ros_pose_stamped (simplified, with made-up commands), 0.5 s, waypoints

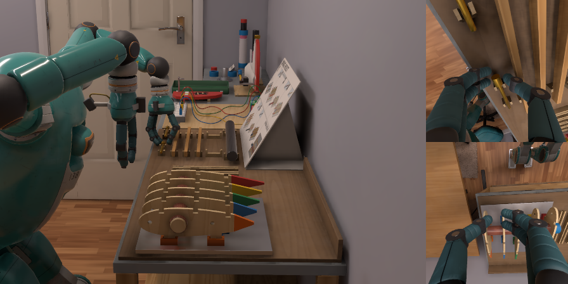R 315 -307 201, 0 0 -100, 0 100 0, 15, tips 0 -17 146, 12 15 147, -12 15 146. L 343 376 34, 8 -13 -99, 91 -39 13, 20, tips 0 19 145, 12 -18 146, -12 -19 147. Base. Camera 504 -1585 628, 0 96 -29, 100 0 1
right_pose: {position: {x: 0.3154, y: -0.3068, z: 0.2007}, orientation: {x: -0.002, y: -1.000, z: 0.002, w: 0.001}}
right_gripper: {position: 0.0147}
right_thumb: {thumb_x: 0.0000, thumb_y: -0.0166, thumb_z: 0.1457}
right_index: {index_x: 0.0115, index_y: 0.0153, index_z: 0.1465}
right_middle: {middle_x: -0.0115, middle_y: 0.0152, middle_z: 0.1462}
left_pose: {position: {x: 0.3434, y: 0.3758, z: 0.0340}, orientation: {x: 0.832, y: 0.549, z: -0.003, w: 0.078}}
left_gripper: {position: 0.0198}
left_thumb: {thumb_x: 0.0000, thumb_y: 0.0189, thumb_z: 0.1452}
left_index: {index_x: 0.0115, index_y: -0.0175, index_z: 0.1461}
left_middle: {middle_x: -0.0115, middle_y: -0.0185, middle_z: 0.1467}
base: {forward: 0.0000, left: 0.0000, turn_left: 0.000}

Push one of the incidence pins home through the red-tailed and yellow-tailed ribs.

right_pose: {position: {x: 0.3154, y: -0.3068, z: 0.2007}, orientation: {x: -0.002, y: -1.000, z: 0.001, w: 0.002}}
right_thumb: {thumb_x: 0.0000, thumb_y: -0.0165, thumb_z: 0.1452}
right_index: {index_x: 0.0115, index_y: 0.0154, index_z: 0.1465}
right_middle: {middle_x: -0.0115, middle_y: 0.0144, middle_z: 0.1461}
left_pose: {position: {x: 0.3431, y: 0.3764, z: 0.0316}, orientation: {x: 0.832, y: 0.549, z: -0.002, w: 0.079}}
left_gripper: {position: 0.0112}
left_thumb: {thumb_x: 0.0000, thumb_y: 0.0149, thumb_z: 0.1452}
left_index: {index_x: 0.0115, index_y: -0.0140, index_z: 0.1461}
left_middle: {middle_x: -0.0115, middle_y: -0.0135, middle_z: 0.1467}
base: {forward: -0.0001, left: 0.0001, turn_left: 0.000}
